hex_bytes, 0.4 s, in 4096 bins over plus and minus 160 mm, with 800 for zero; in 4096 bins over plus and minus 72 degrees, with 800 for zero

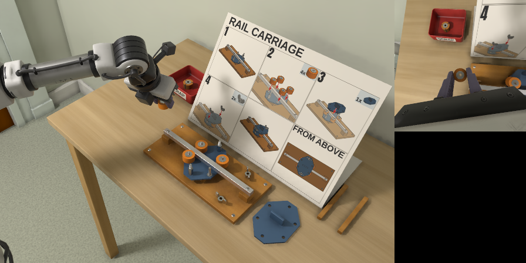R -87 651 747, 21 89 41, 89 0 -45, 29. Base. Camera 748, 0 71 70, 100 0 0

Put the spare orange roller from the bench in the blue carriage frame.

576C9F6BC78E8008D0FCA800800800
